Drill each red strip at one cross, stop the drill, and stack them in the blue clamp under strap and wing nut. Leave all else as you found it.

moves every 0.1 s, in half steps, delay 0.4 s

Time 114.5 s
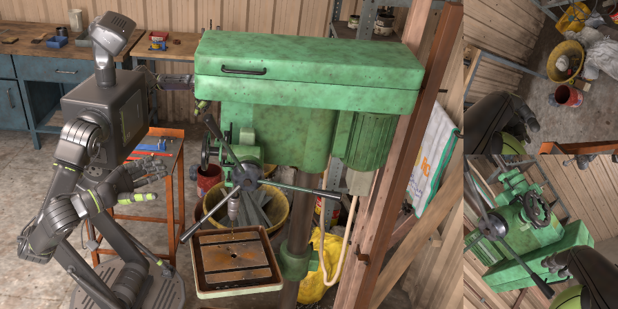C532 R462656459596473498506512599096t515488623i521606624m504606625r487607622l472604602e376717466 L473732695470595505453489413015t517474607i517432608m506456574r490460566l479461560e407697701

hold
L504500499
hold
hold
hold
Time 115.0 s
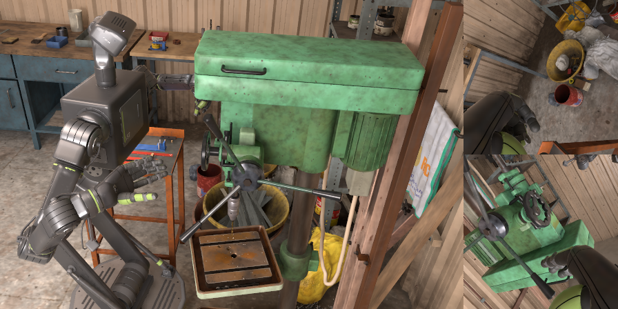C532 R462656459596473498506512599096t515488623i521606624m504606625r487607622l472604602e376717466 L473732695470595505453489413015t517474607i517432608m506456574r490460566l479461560e407697701

hold
hold
hold
B499498501
B494492504
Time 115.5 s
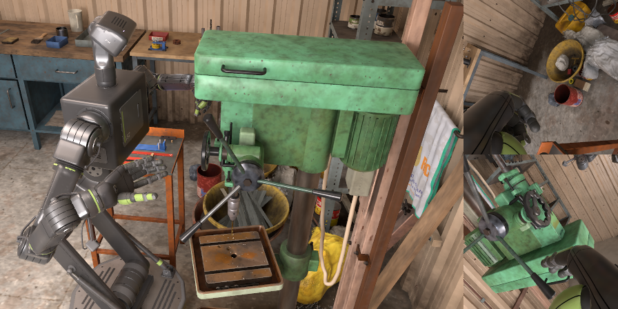C532 R462656459596473498506512599096t515488623i521606624m504606625r487607622l472604602e376717466 L473732694470595505453489412015t517474607i517432608m506456574r490460566l479461560e408697701

B487482509
B479472513
L491492493502500499500 B473464517
B469457521
L497496497 B466452523
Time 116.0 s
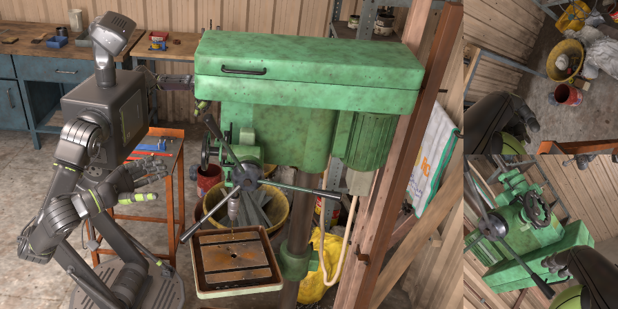C532 R462656459596473498505513599096t515488623i521606624m504606625r487607622l472604602e376717465 L472733694469595504453489412015t517474607i517432608m506456574r490460566l479461560e406697700

B464449524
B463449525
B464449525
B467453523
B470458520
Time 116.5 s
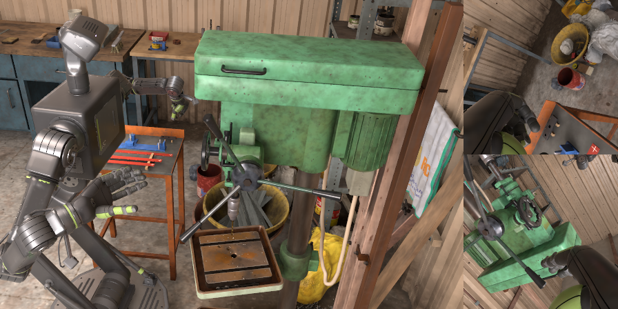C532 R449656444596472506498512599096t515488623i521606624m504606625r487607622l472604602e362717442 L441732680469595503460490409015t517474607i517432608m506456574r490460566l479461560e372697678

B474465517
B481474513
B488483508
hold
hold
